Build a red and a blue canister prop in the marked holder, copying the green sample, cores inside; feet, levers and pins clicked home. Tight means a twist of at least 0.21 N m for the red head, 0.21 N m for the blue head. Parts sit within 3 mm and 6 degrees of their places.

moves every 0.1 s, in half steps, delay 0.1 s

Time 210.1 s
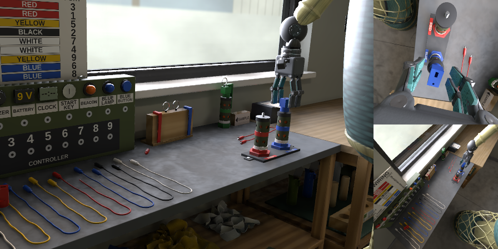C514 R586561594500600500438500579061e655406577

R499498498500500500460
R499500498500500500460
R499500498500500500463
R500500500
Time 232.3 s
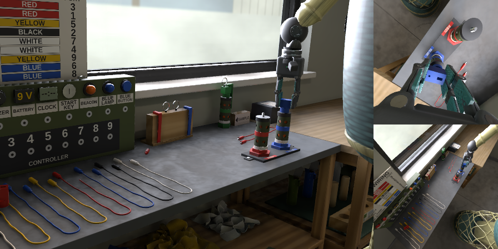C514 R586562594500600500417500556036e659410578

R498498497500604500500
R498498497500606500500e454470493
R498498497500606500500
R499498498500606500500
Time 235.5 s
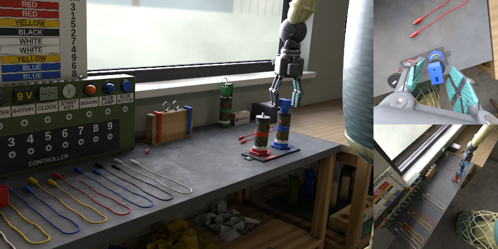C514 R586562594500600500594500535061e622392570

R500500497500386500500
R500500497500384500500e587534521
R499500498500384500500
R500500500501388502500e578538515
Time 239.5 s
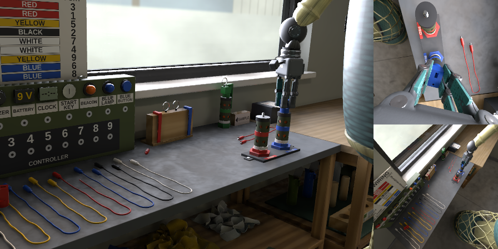C514 R586562594500600500489499599024e650404577

R500498497497610500500e441468490
R500498497499612498500e435466488
R500498497499616498500
R500498497499614498500
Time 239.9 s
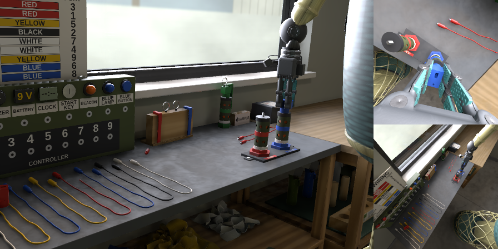C514 R586562594500600500567500574024e634396573

R500498497499614498500e422474482
R500498497499614498500
R500498497497616500500
R500498497497616500500
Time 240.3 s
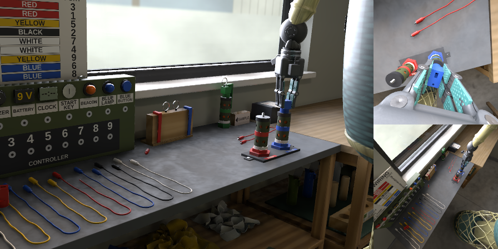C514 R586562594500600500600501497024e617391569

R500498497499612498500
R499498498499602498500
R499498498499578498500e473496491
R499498498499540498500
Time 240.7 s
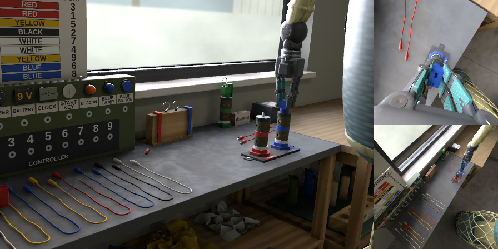C514 R586563594500600501572500431024e607390566

hold
hold
R499498498500502500540
R499498498500502500540
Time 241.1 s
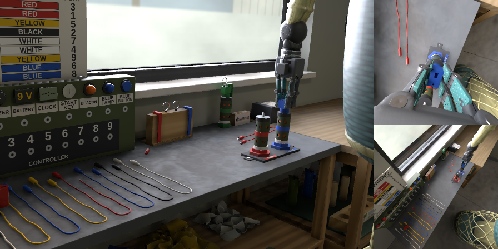C514 R586563594500600501569501428024e607390566

R499498498497502500540
R500498500499500498533
R500500500500500500500
hold
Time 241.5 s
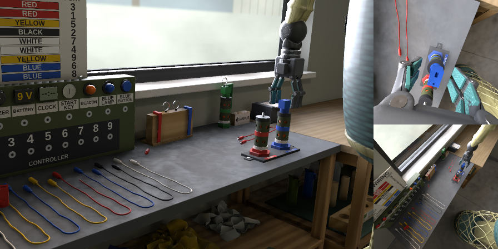C514 R586562594500600500569500427071e607390566

R499496498
R499480498
R498462497500498500500
R482458486500492500500
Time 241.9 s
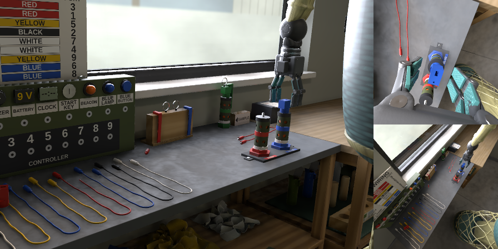C514 R585558594500600500569500428071e609386564

R463464473500484500500
R440480458500476500500
R422496449500468500500
R414508442500464500500
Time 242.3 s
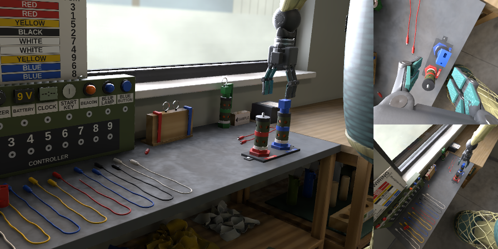C514 R573554586500600500581500441070e601382558

R413512441500464500500
R415514440500464500500
R414514438500462500500
R412514439498464501500e436514479
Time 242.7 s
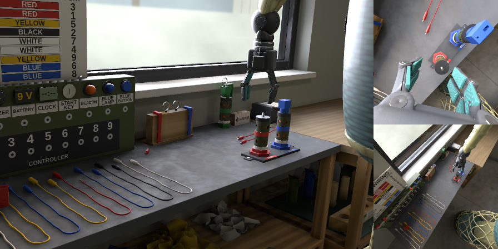C514 R555557572501600500594500466070e583384552

R410516441498464501500e440516481
R414514443501464502500e440516478
R413514441501462502500e439516474
R413514441498462501500e441518473
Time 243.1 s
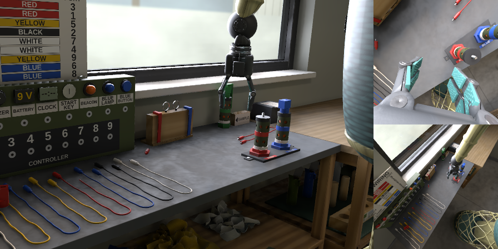C514 R536560559500600501600500493070e568387546

R412514439498464501500e442520474
R413514441498464501500
R416516441498464501500
R414516443500464503500
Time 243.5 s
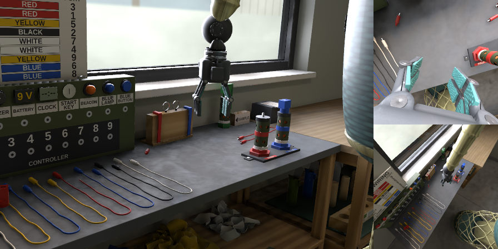C514 R517564546501600500598499521070e556392540

R413514441501462502500
R412514439500462500500e456530479
R412514439500464500500e460532485
R414514443498464501500
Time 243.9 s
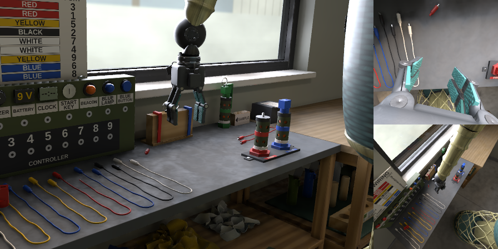C514 R498567532501600500588499548070e545399534

R414514443498464501500
R415516440501464502500
R412516439501464502500
R412516439498462501500e463546491
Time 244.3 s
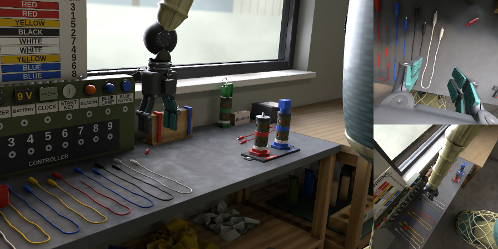C514 R479571519501600501571499570070e535407529

R414514443498462501500e466548496
R416516444500464503500e465548487
R414516443500464503500e462552484
R415516440500464500500e462554481
